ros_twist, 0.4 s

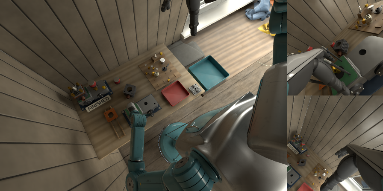R 408 31 717, 0 0 -100, 100 0 0, 96, tips 15 -12 123, 21 106 124, 4 106 125. L 430 245 104, 3 1 -100, -100 8 -3, 69, tips 15 11 123, 15 -102 125, 6 -44 66. Base. Camera 197 298 993, 30 -19 -94, -59 -80 -3

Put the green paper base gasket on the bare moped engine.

right_twist: {linear: {x: 0.000, y: 0.000, z: 0.000}, angular: {x: 0.00, y: 0.00, z: 0.00}}
right_gripper: {position: 0.096}
right_thumb: {thumb_x: 0.000, thumb_y: 0.000, thumb_z: 0.000}
right_index: {index_x: 0.000, index_y: 0.000, index_z: 0.000}
right_middle: {middle_x: 0.000, middle_y: 0.000, middle_z: 0.000}
left_twist: {linear: {x: 0.000, y: 0.000, z: 0.023}, angular: {x: 0.00, y: 0.00, z: 0.00}}
left_gripper: {position: 0.068}
left_thumb: {thumb_x: -0.002, thumb_y: -0.005, thumb_z: 0.002}
left_index: {index_x: 0.000, index_y: 0.000, index_z: 0.000}
left_middle: {middle_x: 0.000, middle_y: 0.000, middle_z: 0.016}
cmd_vel: {linear: {x: 0.000, y: 0.000}, angular: {z: 0.000}}
